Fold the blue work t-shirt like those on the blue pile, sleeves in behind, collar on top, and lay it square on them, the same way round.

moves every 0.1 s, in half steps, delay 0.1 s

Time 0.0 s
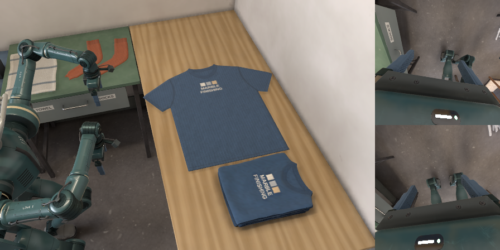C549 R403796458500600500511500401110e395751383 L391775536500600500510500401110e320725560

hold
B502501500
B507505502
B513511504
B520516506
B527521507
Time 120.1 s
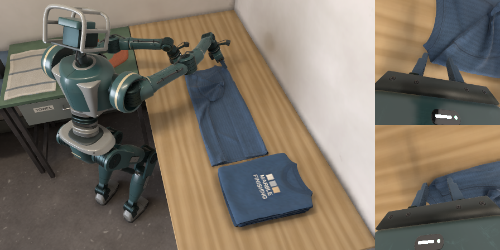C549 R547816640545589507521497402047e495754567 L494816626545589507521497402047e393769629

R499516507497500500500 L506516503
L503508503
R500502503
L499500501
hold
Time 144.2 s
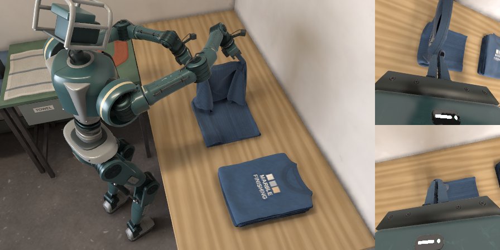C549 R562756573559581503522488403005e507706500 L509757559559581503522488403004e419730603

R472500553500490500500 L477500533500490500500 B504502474
R473498552500490500500 L477500533499490501500e482494522 B503502475
R473500552499490499500 L477500533499490501500 B503502476
R472500550499490499500 L477498530500490500500 B504502476
R473500549500492500500 L478500532500490500500 B504502476
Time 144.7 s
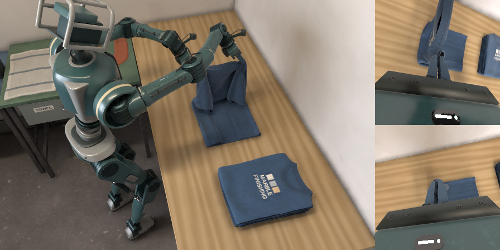C549 R562756573559581503522488403005e502707501 L509757559559581503521488403004e424730609

R475500547500492500500 L478502532500490500500 B504502476
R475500547500490500500 L478500529500490500500 B503502477
R475498547500490500500 L478498529500490500500 B503502478
R477500545500492500500 L481500529500492500500 B503502479
R479500540501492499500 L482500527500492500500 B503502480
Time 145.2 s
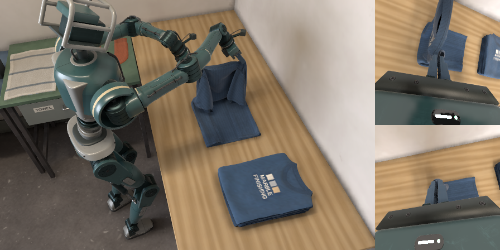C549 R562756574559581503522488403005e498709503 L509757559559581503522488403004e429731613

R480500539500492500500 L482500525500492500500 B503502481
R480500536500494500500 L482500522500492500500 B503501482
R480500536500494500500 L484500523500492500500 B503501483
R484500532500494500500 L486500520500494500500 B502501484
R485498530500494500500 L488500519500494500500 B502501486
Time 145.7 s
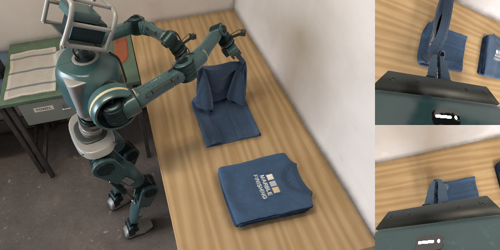C549 R562757573559581503521488403005e494710505 L509757559559581503522488403004e433732616

R485498527499494499500 L486500517500494500500 B502501487
R488500524 L489500514 B502501488
R488502522500496500500 L492500514500496500500 B501501489
R491500519 L492500512 B501501491
R492498514500498500500 L492498509500496500500 B501501493
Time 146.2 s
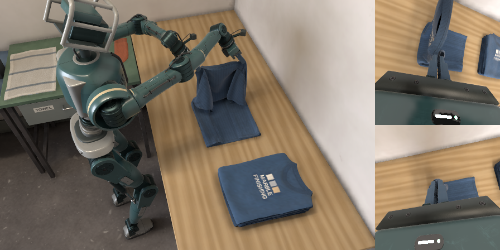C549 R562757573559581503521488403005e491712507 L509757559559581503521488403004e436732618

R495500511500498500500 L495500509 B501501495
R495502509 L497500506 B501500496
R499500504 L497500503 B501500497
hold
R497500500 L497500500 B500500498
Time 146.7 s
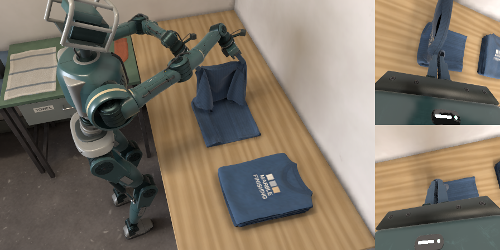C549 R562756573559581503521488403005e489712508 L509757559559581503521488403004e438732619

R492500506500498500500 L494500503500498500500 B501501495
R488498513500496500500 L487500507500496500500 B503501492
R482500522500494500500 L483500515500494500500e489494512 B505501488
R477500530500494500500 L481502518500494500500 B507501485
R473500532500494500500 L477500519500492500500 B508502482
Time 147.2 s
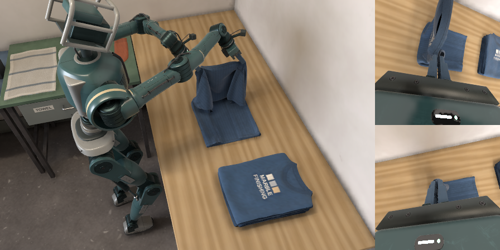C549 R562756573559581503521488403005e490712507 L509757559559581503521488403004e440732620

R469502536500492500500 L472500521499492501500 B508502480
R466500539500490500500 L470500524499492501500 B509503479
R464498541500490500500 L468500522500492500500 B509503478
R466500542500492500500 L470500524500490500500 B509502477
R467500541500492500500 L471500525500490500500 B509502478
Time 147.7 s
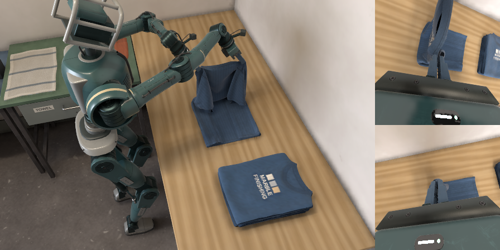C549 R562756573559581503522488403005e491711507 L509757559559581503521488403004e447732624

R467500538500492500500 L471500522500490500500 B509502479
R470500535500492500500 L475500521500492500500 B508502481
R473500532500494500500 L478500518500494500500 B507502483
R480498525500494500500 L479500513500494500500 B506502486
R485500519 L483500512 B504501489
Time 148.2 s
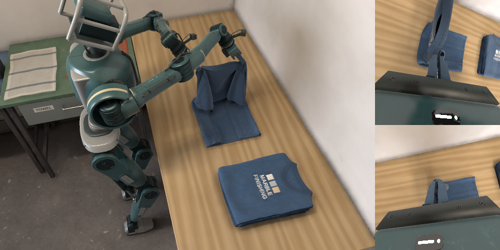C549 R562756573559581503521488403005e491711507 L509757558559581503521488403004e456733627

R489500512 L490500507500498500500 B503500492
R493500504
R499498501 L499500501
R499500501499498499500
R499500501
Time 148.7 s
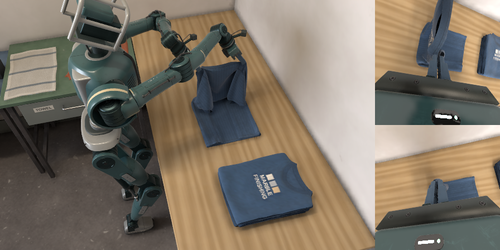C549 R562757573558581503521488403005e491711507 L509757558559581503521488403004e458733627

hold
hold
R500500500
hold
hold
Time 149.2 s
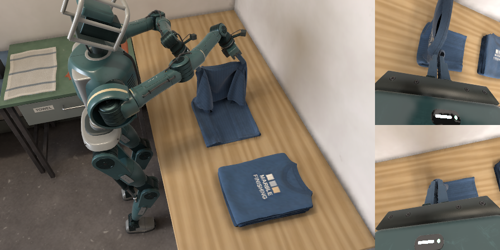C549 R562757573559581503522488403005e491711507 L509757558559581503521488403004e457733627

R500500500
hold
hold
hold
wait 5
R501508490 L501508490
